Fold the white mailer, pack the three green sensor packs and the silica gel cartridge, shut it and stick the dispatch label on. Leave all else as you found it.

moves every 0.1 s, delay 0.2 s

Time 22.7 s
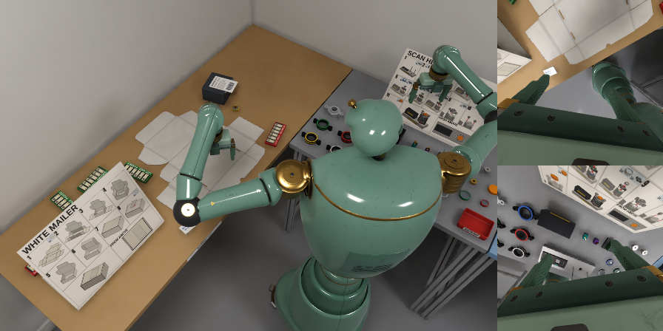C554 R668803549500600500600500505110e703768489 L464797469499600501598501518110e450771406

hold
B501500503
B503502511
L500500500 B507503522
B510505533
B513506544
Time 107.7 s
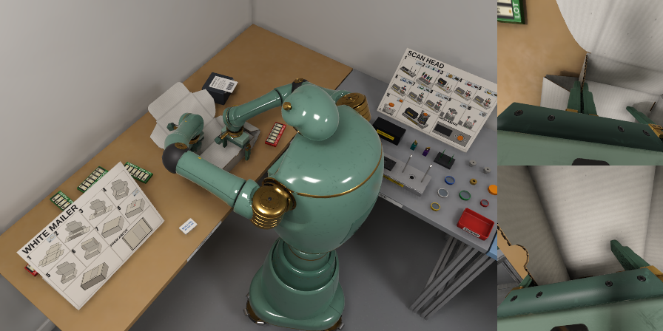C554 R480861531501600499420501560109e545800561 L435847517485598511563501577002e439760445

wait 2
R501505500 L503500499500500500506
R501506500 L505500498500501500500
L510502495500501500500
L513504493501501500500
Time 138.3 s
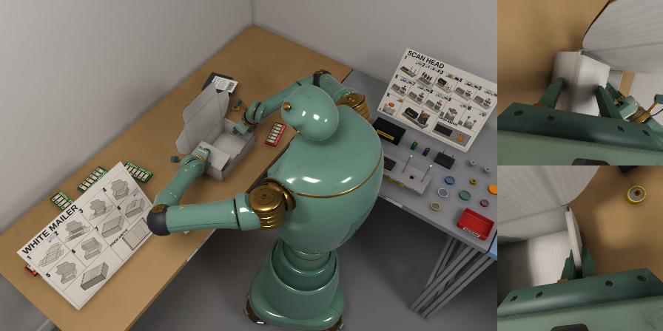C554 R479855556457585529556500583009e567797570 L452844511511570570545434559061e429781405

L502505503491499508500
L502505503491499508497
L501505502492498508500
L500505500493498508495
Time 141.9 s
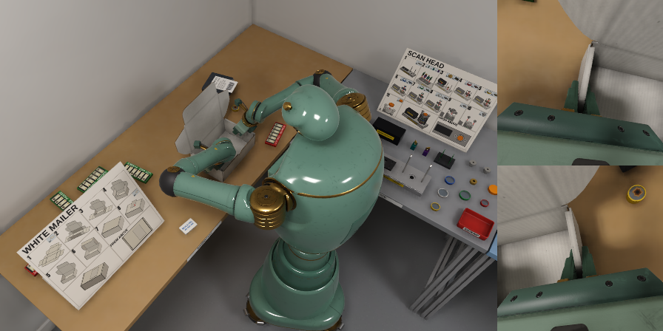C554 R479855555457586529556500583009e567797570 L449855508458585530559500581009e435778436

L501510501
L501511501500500498507
L501511500
L501511501
L501509501
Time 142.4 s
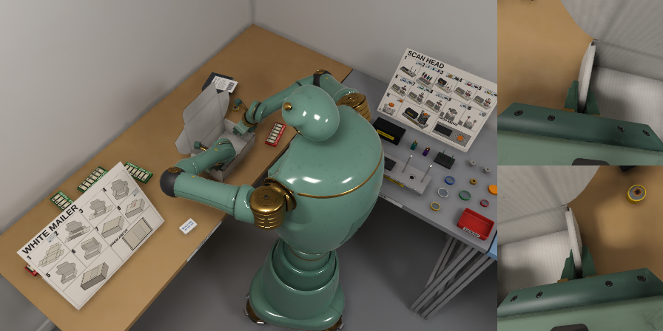C554 R479855555457586529556500583009e567797570 L449856508458586530559501581009e435779436

L501509501
L500509501
hold
hold
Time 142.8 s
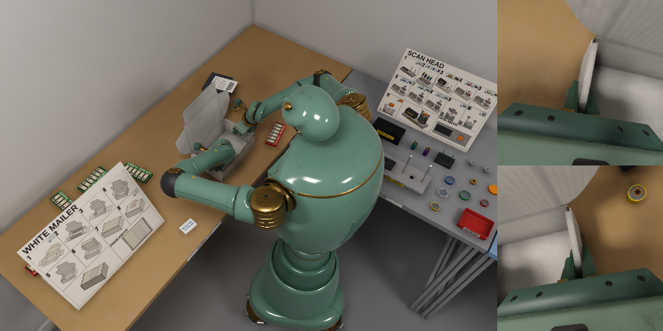C554 R479855555457586529556500583009e567797570 L449857508459586530559500581009e435780436

L500508501
hold
hold
L500509501
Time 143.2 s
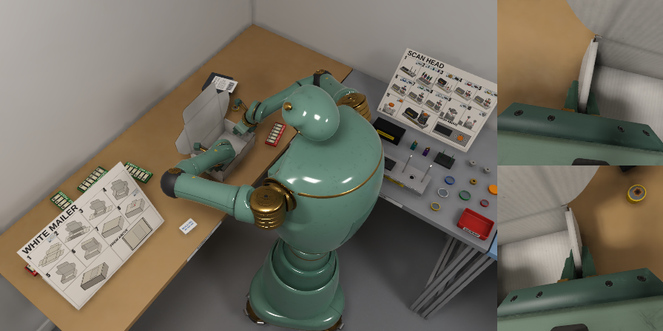C554 R479855555457586529556500583009e567797570 L450858508459586530559500581009e435780436

L500510501
L500511501
L500511501
L500511501
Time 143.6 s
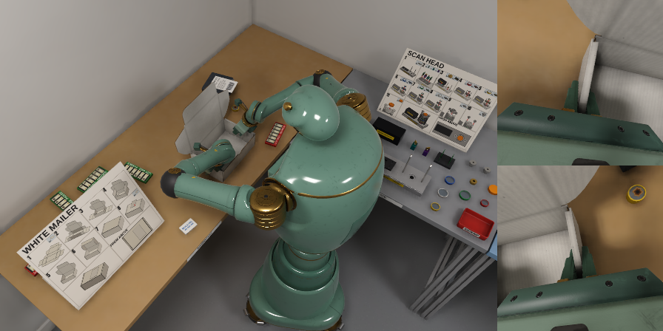C554 R479855555457586529556500583009e567797570 L450858508459586529559500581009e435780436

L500511501
L500511501501501501500
hold
hold
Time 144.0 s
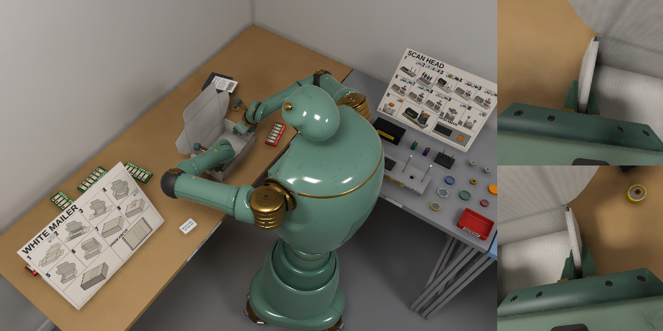C554 R479855555457586529556500583009e567797570 L450858508460587529559500581009e435780436

hold
hold
L499511501501501501508
hold
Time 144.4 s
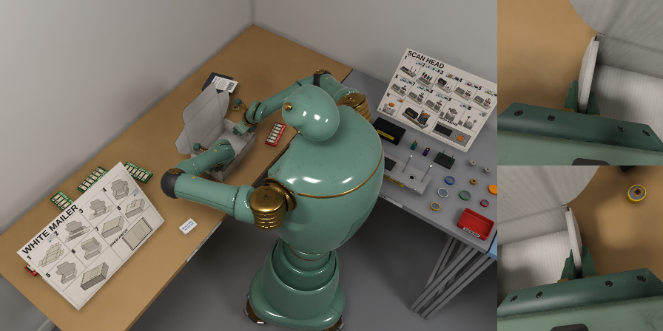C554 R479855555457586529556500583009e567797570 L450859508460587529559500581010e435780436

L499512501
hold
L499512501
hold
hold
L499512501
hold
hold
L499513501502500502509
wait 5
L499513501
hold
hold
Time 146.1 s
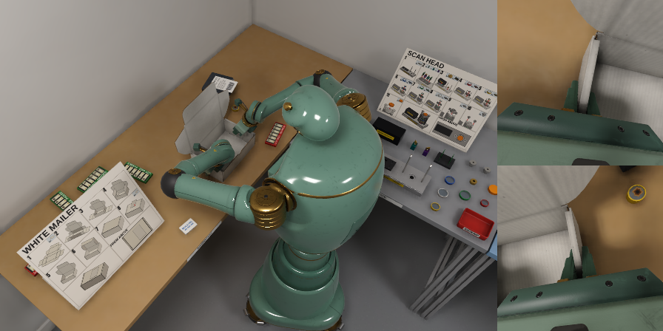C554 R479855555457586529556500583009e567797570 L450859508461587529559500581010e435780436

L499510501502501502514
L499506501502501502510
L499500501
L498494501
L498490501501500503500e499492502
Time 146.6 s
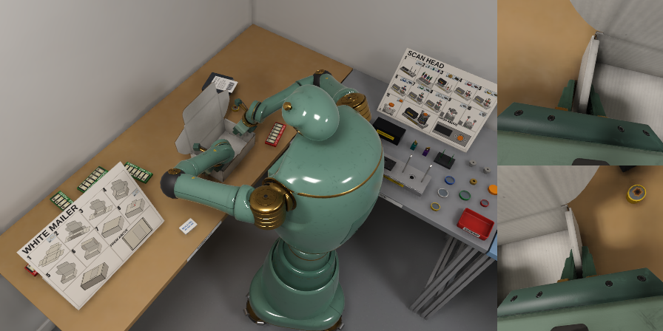C554 R479855555457586529556500583009e567797570 L450858508461587529559499581020e435780436

L499489501
hold
hold
hold
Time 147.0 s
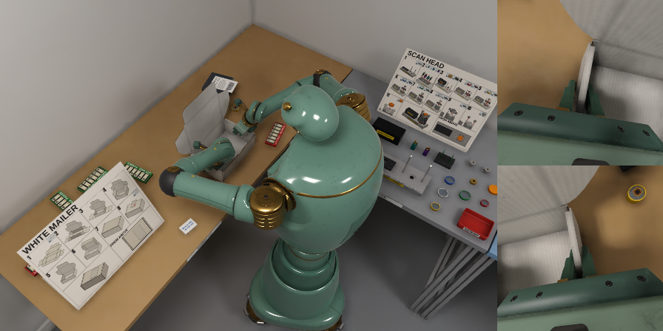C554 R479855555457586529556500583009e567797570 L450855508459586530559500581020e435777436

R500502501500500500521 L500500500500500500512
R501498500500499500531 L501497499500501500521
R505483497500494500500 L505482496500506500500
R510467494499488499505 L510467491501511499505
R512462496499484499500 L508462488501515499500
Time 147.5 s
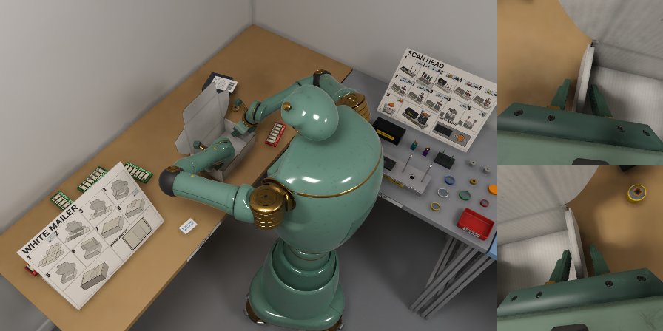C554 R479854555457586528555500584040e569796571 L450854508459586530560500580041e434776435

R510466501499482500500 L503466487500518499500
R508473507498481499500 L497472489500519498500
R507477511498480499500 L493477489500519498500e493484464
R506480512498481499500 L491480489500519499500e495485465
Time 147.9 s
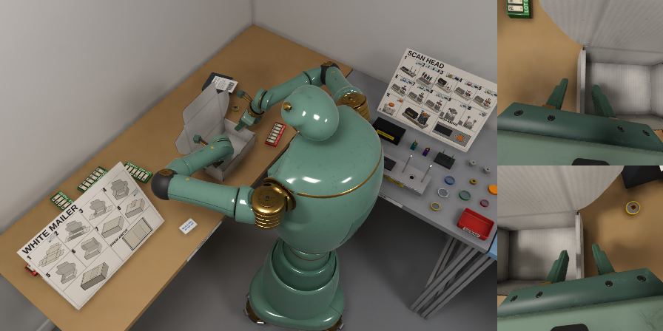C554 R484840555452586517534500594045e577787575 L452839503468586539577499564046e429767422

R506480513498481500504 L491481489500519499500
R506481513499481500500 L490482489500519499500
R506482513499480500497 L490482489500519499500
R505482514499480499500 L490481489500520499500
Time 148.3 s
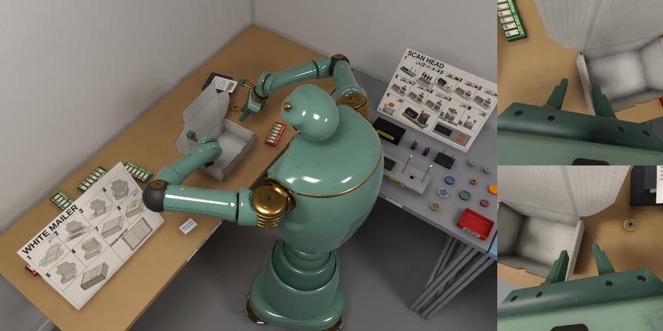C554 R486831560451587501507503600049e584781577 L448831499481587546591498541046e428762408

R504482513498481499500 L490482491500519499500
R502482513498481499500 L488483493500519499500
R499484513499481500500 L487484495500519498500
R496485513499481500500 L486484498500519499500
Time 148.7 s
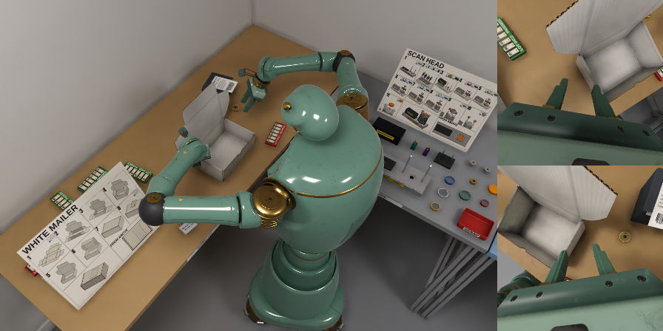C554 R488824565454587486479505598046e586778577 L444824495495587549599497515046e429759397

R493486513499481499500 L485485501500519499500
R489486513499481499500 L483487504500520499500
R486487513499481500500 L482488507500520499500
R483488513499481500500 L481489510500519499500e498500518
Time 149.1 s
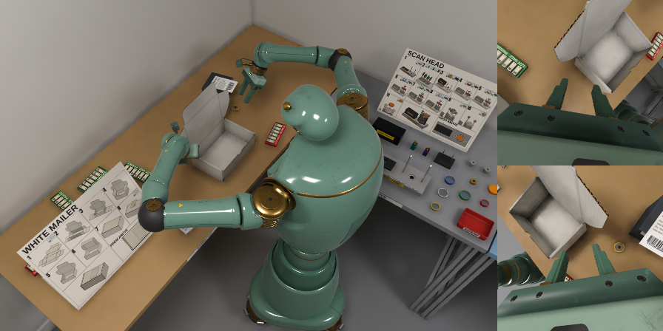C554 R486817571460587472453507588046e578776578 L438817494510587548599495487046e429759396

R481488513499481500500 L481489512500519499500
R480489512499481499500 L481489513500519499500
R480492511499482499496 L482492513500519499496
R481503504499485500500 L489503515501516499500
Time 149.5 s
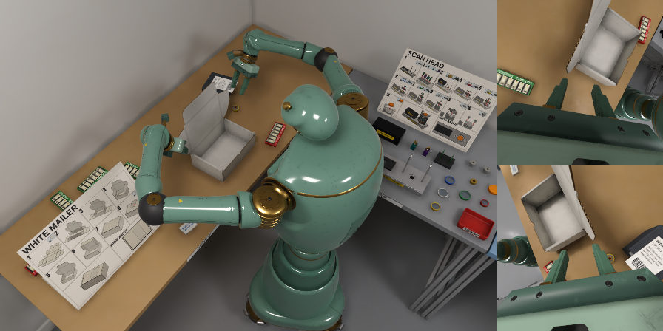C554 R479812576470587460430509571046e561774575 L429813499525587542592493460046e428760405

R483516495500489500495 L497515517501511499495
R487527488501494500500 L506526517500506500500
R491531484501498500495 L511531516500502501495
R493532482e500515497 L513532514
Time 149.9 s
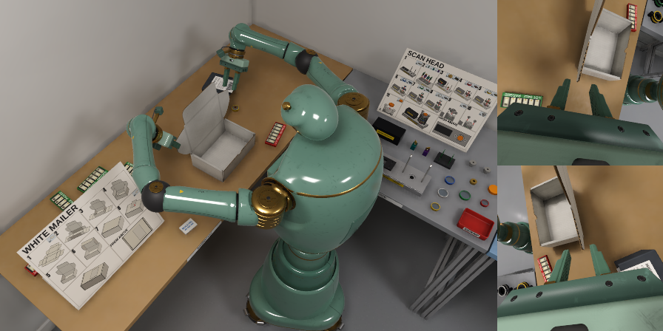C554 R472815577480586453417511555037e547775570 L426815506535587536581491442037e429765417

R494528484 L512528511
R496518490 L508518507
R499508495 L504508503
hold
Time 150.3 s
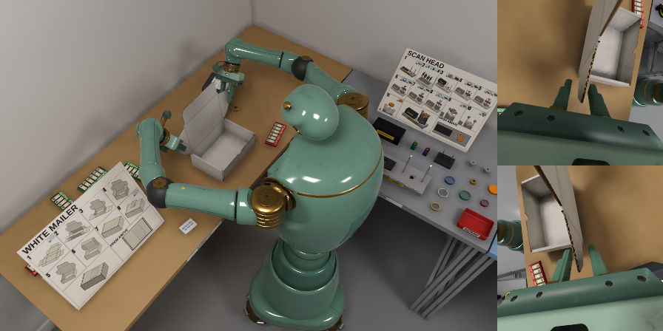C554 R469828570480586453417510555032e547781569 L431828511535587536581492441032e429770421

R501500500500500500503 L501499499500500500503
R501500500
R500500499500500500495 L500500500500500500495
hold
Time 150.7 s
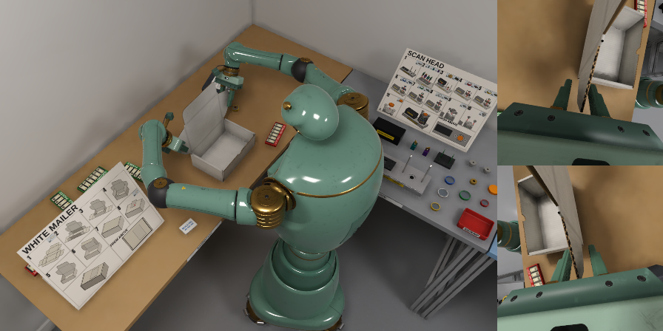C554 R468829570480586453417510555035e547781568 L431829512535587536581492442035e429771421

R501499500
hold
hold
hold
hold
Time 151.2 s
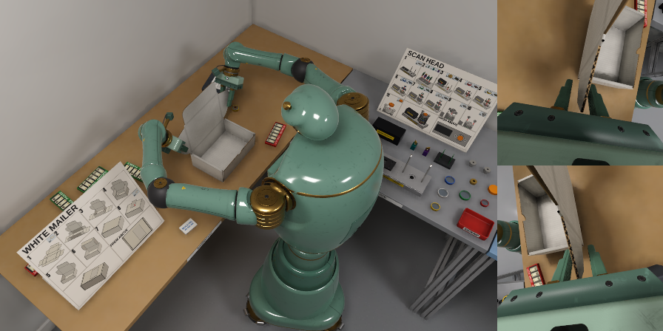C554 R468829570480586453417510555030e547781569 L431829512535587536581492442030e429771421

L501499499
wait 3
R501499499500500500478 L500499499500500500478
hold
hold
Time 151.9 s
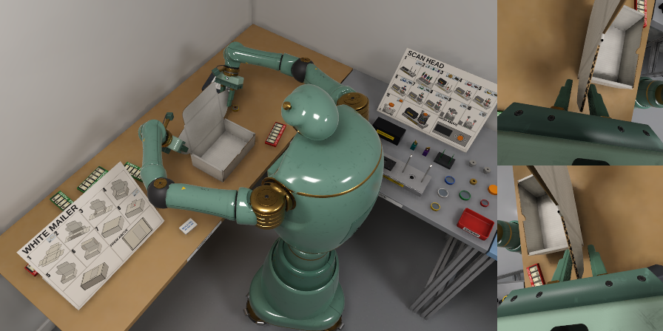C554 R468829570480586453417510555012e547781569 L431829512535587536581492442012e429771421

hold
R502500499500504500500 L502499500500496500500
R504499498501512499500 L504499499500490500500e498491491
R506499497501517499500 L506499498499485500500e498489487
R506498496501519499500 L506498497498482501500
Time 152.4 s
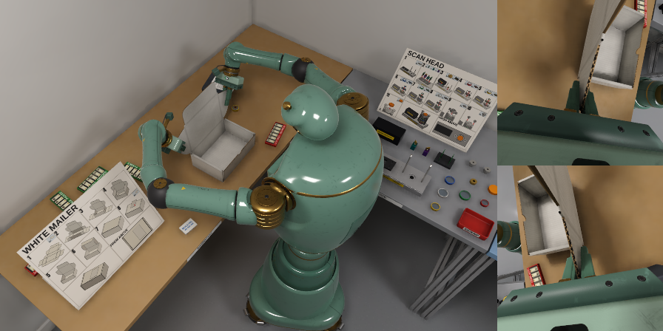C554 R469829569478586454419510558006e550781570 L432829512533587537583492445005e429769419

R505499495501519499497 L506498498498481501497
R504499495502519499500 L506498498499481501500
R504499495502519499503 L506498499499481501505
R504499495501519498500 L507498499499481501500
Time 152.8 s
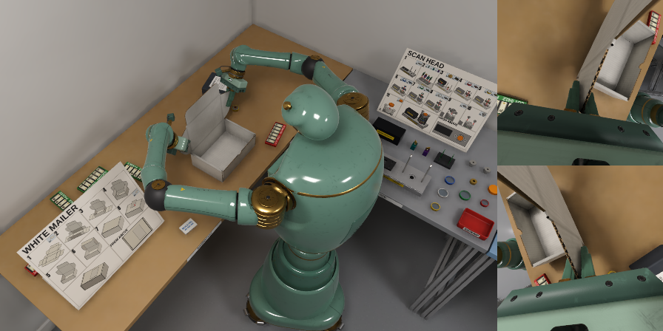C554 R471828568468588464438510578003e560781574 L434828510522588542594492468003e428764415

R503499494501519499500 L507499499499481501500
R502499494502519499497 L507499500499481501497
R502499494502518499500 L507499501499481501500e502483506
R502498495501519499504e506492503 L506499500498481501500e503482510
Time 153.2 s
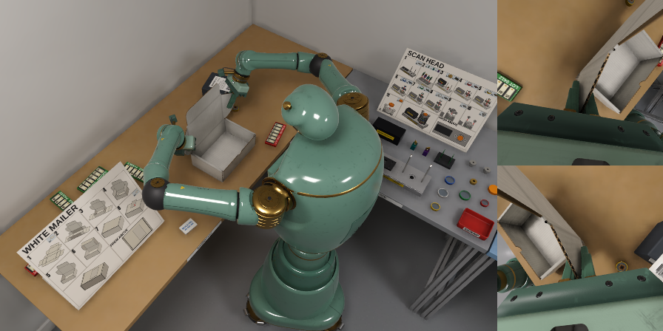C554 R472828566461589476462509592006e566780575 L436828510508589545600493495006e429759414

R502499495501519499500 L505499500498481500505e504484512
R501498495501519499500 L505499501498481500500
R501500494501519499500 L507500501498481500500
R500499493502519499500 L507499503498480501497
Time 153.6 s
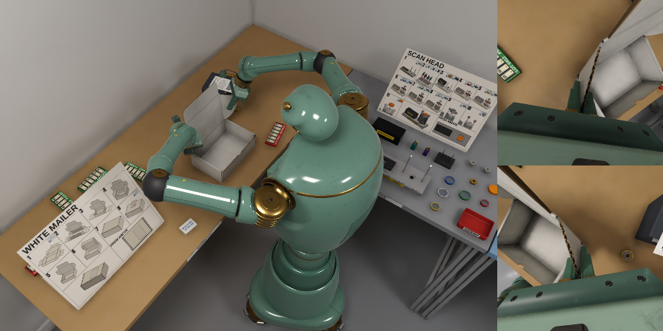C554 R472828564458590489488506599005e568777576 L438828510495590544597495522006e430752419

R500499493502519499500 L506499503498481501500
R500500495502519499500 L505499503499481501505
R499500494502519499500 L506499503499481501500
R498500494502519499500 L506499504499481501500
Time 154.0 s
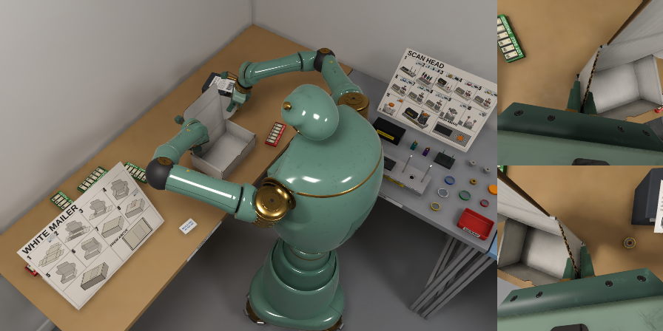C554 R472827561458591503516504599005e566775576 L441828511482590539588497548003e433747426

R498499494501519499500 L506499504498481500500
R498499494501519499500 L505500504498481500500
R497499493500519499505 L504500505500481500504
R496499493497518501500 L505500506502481498500
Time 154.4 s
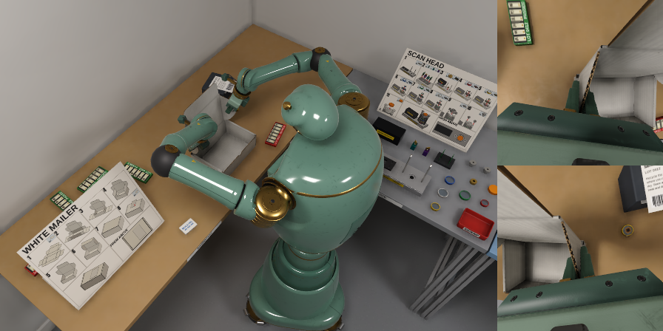C554 R472828559462591516542502591004e560773575 L442828512471591530572499570006e437744435

R496499493495517503506 L505499506505482496505
R496499493494517504500 L505499507507483496500
R495499493494517505505 L504499508508483496505
R494499493493517506500 L503499508508483496500
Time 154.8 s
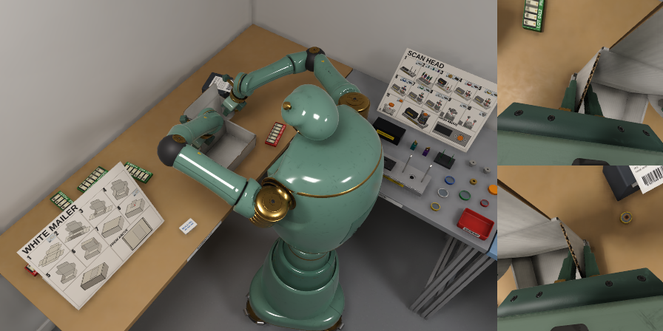C554 R470827557464591521564507577015e556772574 L444828515466591526550494586016e440743440

R493499493493517507506 L503499508508483497506
R493499494494517507500 L503499508508483497500
R494499495496513505500 L502499507507487498500
hold
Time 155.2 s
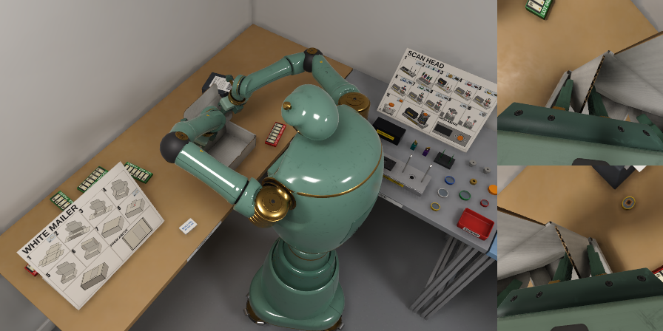C554 R467827554462590522579520557027e554773573 L445828518464589527527482595027e441743443

R501499500500498500504 L500500499500502500504
R505500502503490497500 L500500494495511501500
R507500504505484494514 L499500492493516502514
R507500505506482493500 L499500492492518503500e498497494
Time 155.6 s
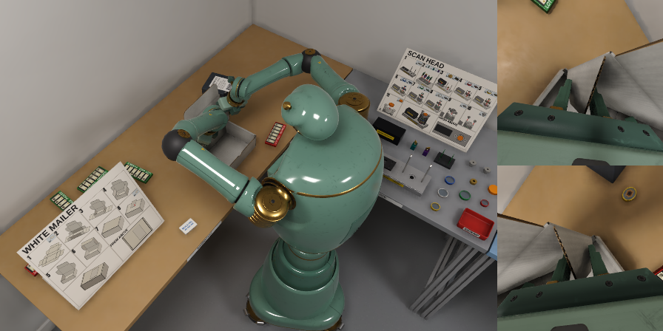C554 R467827554461589523582522553032e554773573 L445827519464589528522478595032e441743443

R507498505506482494510 L499499491492518504510
R508495504507482494500 L499495491492518504500
R511486504507482495510 L501486489493517504510
R515476501506483496500 L505476486494517504500
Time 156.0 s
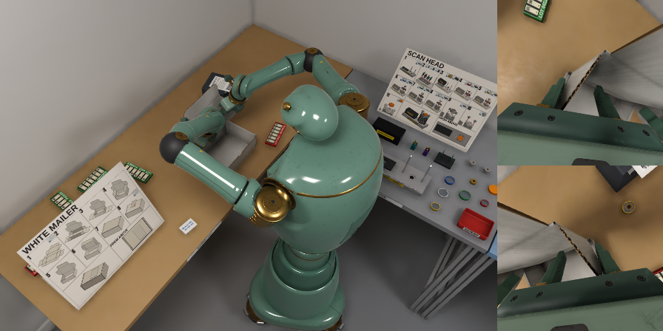C554 R470827556464591521567510573056e556772574 L445827515466590527547491588056e440742440

R518466500504483498508 L507466483496517503508
R521459500501483499500 L509459480499517501500
R518466500499487500500 L507466483500513500500
R509482499 L504482491
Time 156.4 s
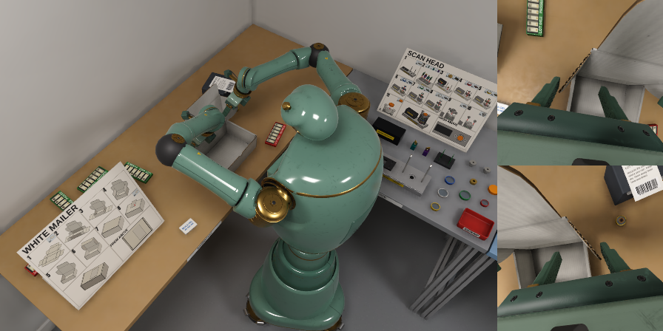C554 R476816556463591519547501588074e564766576 L446817509469591528567500574074e439734430

R502495500 L501495498
hold
hold
hold
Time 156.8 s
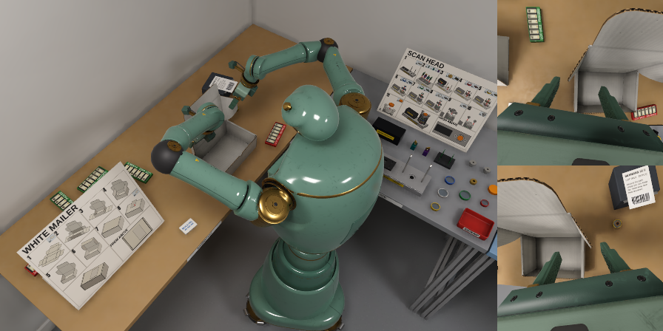C554 R479809556461591514539502592074e567764577 L448810506471591531573500568074e438732425

R501500499
R501500499
hold
hold
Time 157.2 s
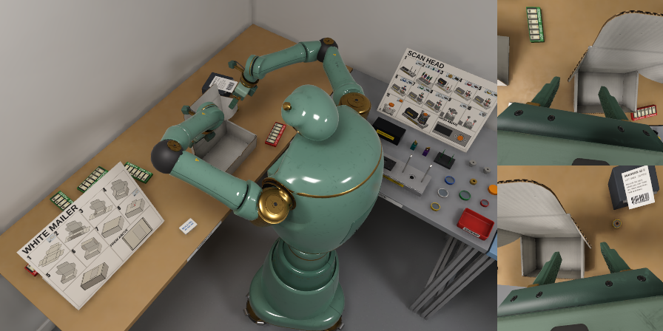C554 R479809556461591515539502592074e567764577 L448810506471591531573500568074e438732426

hold
R513499502501493498500 L503499487498508500500
R525498505502486495500 L505498475495515499500
R531498505502482494500 L507496468494518499500
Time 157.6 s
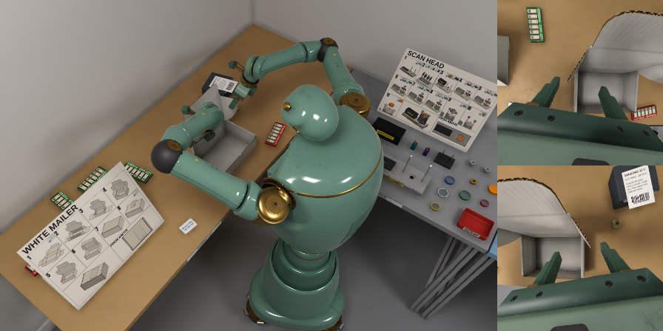C554 R481809557462591514536501593074e569764577 L448810504472591531576501565074e438732424

R531498505501482494503 L506497468494518500500
R530501505501482494500 L503499469493518500500
R529504505502482493492 L499501470493518499500
R527507503502482493500 L495503471493519499500
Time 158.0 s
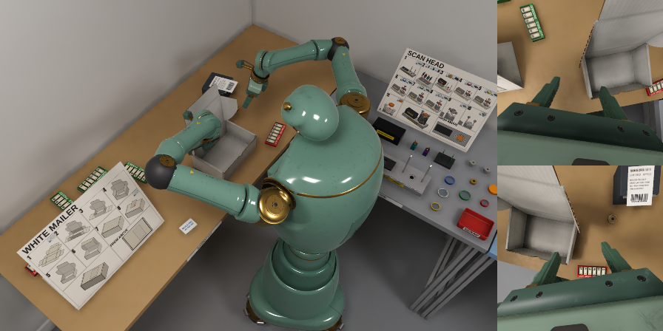C554 R494809559467594507511497599077e580764578 L450809491481594529590505544074e435734411

R526509502502482494493 L492505471493519500500
R525511501502482494500 L488507471493518500500
R523513500502483494495 L486508473493517499500
R522514500502483493500 L483509473493518499500
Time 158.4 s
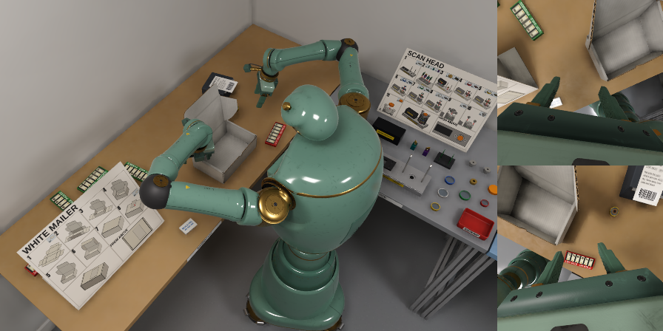C554 R505813560474597502484494599065e589766578 L446811479488596524598508517074e433739398

R522515500502482493495 L482509473493519500503
R522515500501482494500 L483509474493518500500
R522515501502483494495 L483509474493518500496
R522515500502483494500 L483509473493518500500e502509484
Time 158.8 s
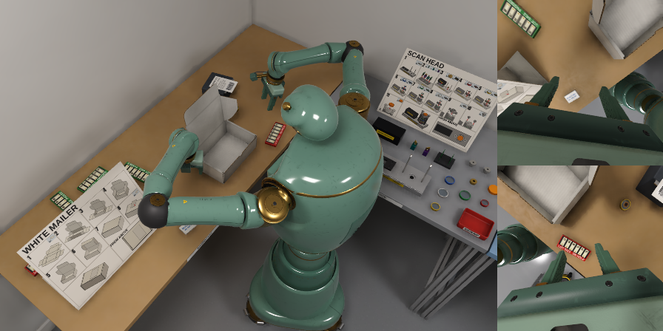C554 R514819560483599499459494591055e594768577 L439814469494599516599507490077e433745388

R522515500502483494495 L482509473493518500500e503506484
R522515500502483493500 L482509473493518500500
R523516501502482493495 L482509473493518500500
R521514501502482494500 L484508475494517500500
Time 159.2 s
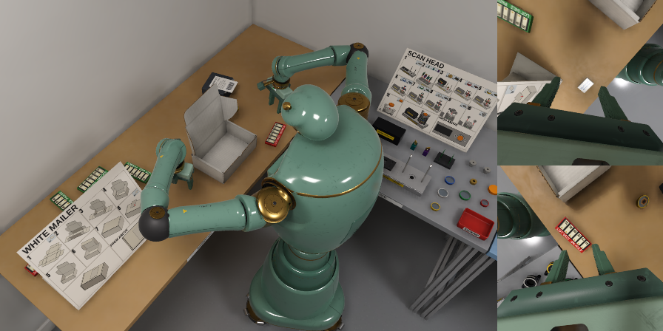C554 R523826560492600499437496578045e598770577 L431818458498600507593505464073e434749381

R520513500501484495500 L485508477494516500500
R512508500501491497500 L491504486496510500500
hold
R501500500 L500500499
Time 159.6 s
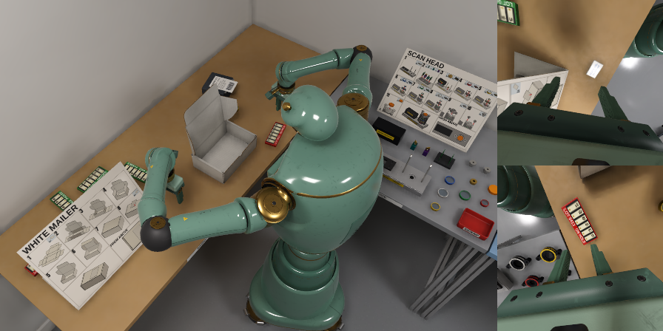C554 R530831560500600500422500563040e601772576 L425821449499600500583501445073e434752377

R501500500500500499500
hold
R500499500500500500500
hold
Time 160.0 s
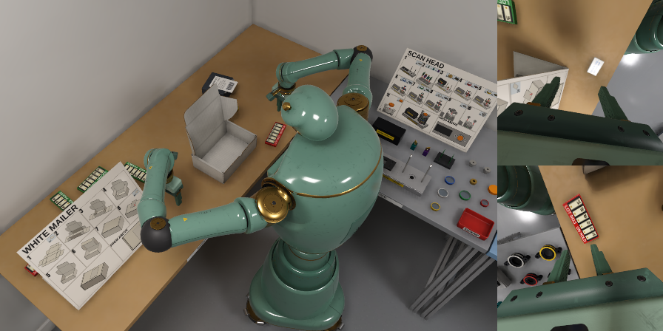C554 R531831560501600500422500563040e601772576 L425821449499600500583501445073e434752377

hold
R500500500
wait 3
R500497500e500496500 L500497500e500501499
R500489500e501493498 L500489499e500503497
R500481499e501488497 L500481499e501500496
R501476499e501484496 L501476498e502495496
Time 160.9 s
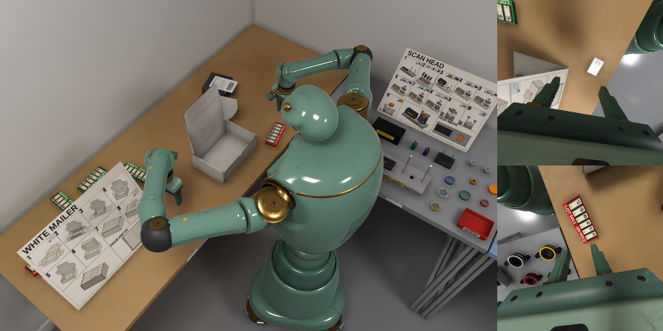C554 R531830561500600500422500563040e601771576 L425820449499600500583501445073e434753377

R501478500e501484497 L501478498e502494498
R500483500e501488498 L499483499e501498499
R499492500e500496499 L499492500e500505500
Le500507500
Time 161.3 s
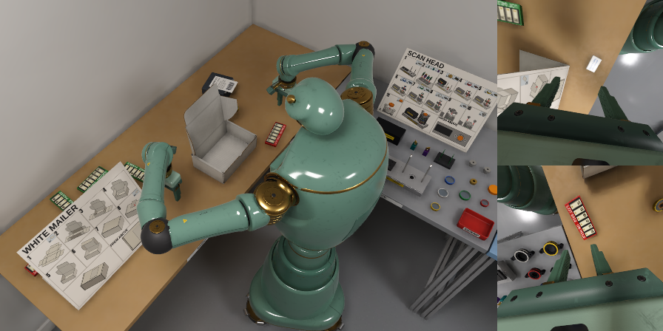C554 R531821560500600500422500563040e602764574 L425811449499600500583501445073e435751376

hold
hold
hold
B500502496
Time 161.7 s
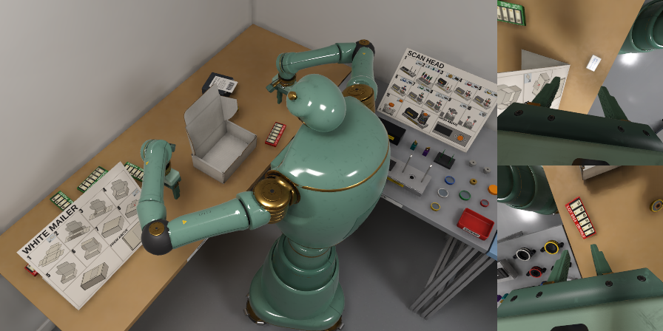C554 R530820560500600500422500563040e601764574 L425810449499600500583501445073e435753376

B499508489
B498515481
B497521472
B496527463
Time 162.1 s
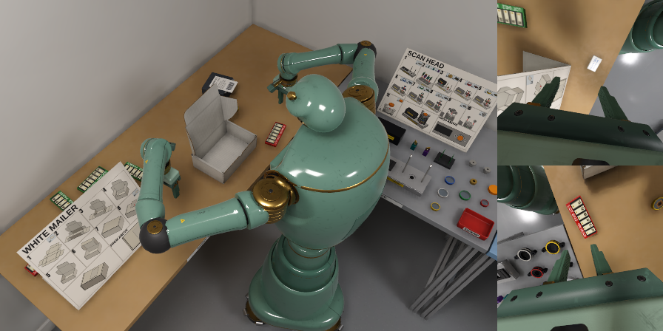C554 R532820559500600500424500565040e604764570 L424810451499600500582501442073e431753377

B495533455
B495538448
R500499499 B495543442
B495548436
